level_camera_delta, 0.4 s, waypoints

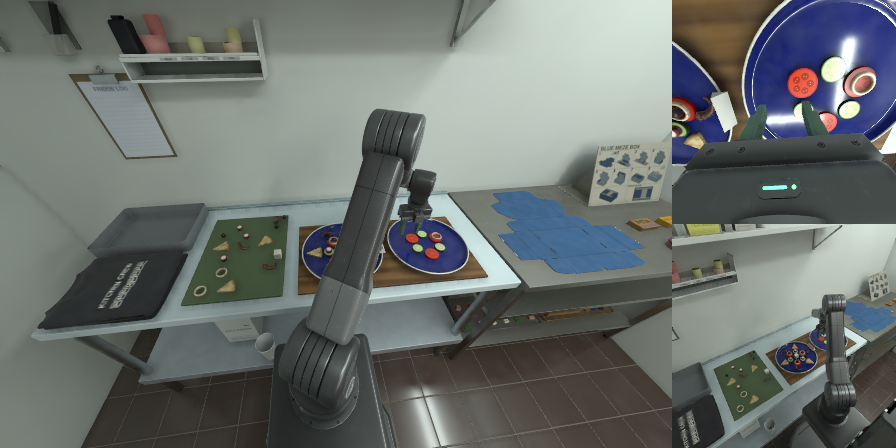R 293 621 650, 0 100 1, 99 -1 13, 50. Base. Head -7 42. Camera 718, 0 67 74, 100 0 0

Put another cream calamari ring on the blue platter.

R356500471500500501500 E501500
